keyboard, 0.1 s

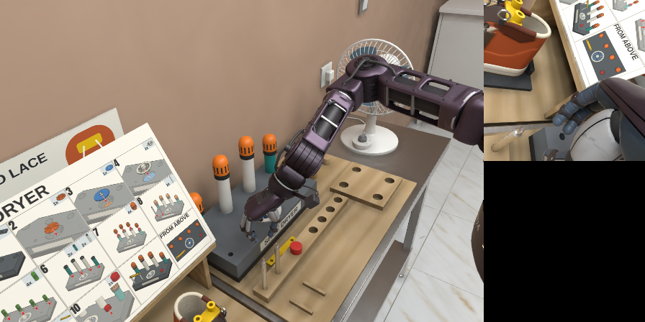R -2 611 589, 1 100 0, -98 1 -18, 24, tips 12 21 104, 20 58 106, 5 57 105, -8 34 55, -18 33 50. Base. Camera 794, -4 57 82, 100 8 0

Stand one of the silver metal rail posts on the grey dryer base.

> f8 s6 q1
